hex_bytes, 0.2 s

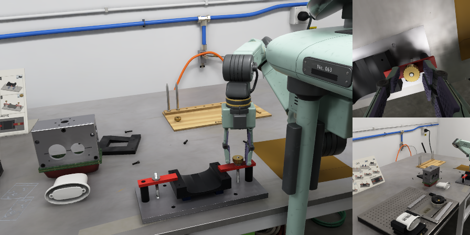R 144 415 783, 0 100 0, 100 0 -8, 42. Base. Camera 516, -2 35 94, 100 6 0

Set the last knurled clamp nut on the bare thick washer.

8157F875A8008007F2A68800800800
